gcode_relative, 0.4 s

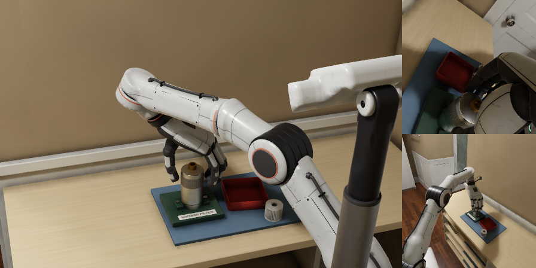R 626 261 121, 0 0 -100, -10 -99 0, 65, tips 22 23 176, 30 110 178, 5 110 178, -18 110 173, -39 114 155. Base. Camera -756 548 1095, 84 -19 -52, -20 -98 3

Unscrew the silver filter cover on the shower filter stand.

G91 G1 X-0.7 Y0.4 Z-0.1 A-0.1 B-0.1 C1.3 S50.7
M100 (thumb) 0.0 6.4 0.0
M100 (index) 0.0 -5.9 0.0
M100 (middle) 0.0 -5.5 0.0
M100 (ring) 0.0 -8.3 0.0
M100 (little) 0.0 -7.5 0.0
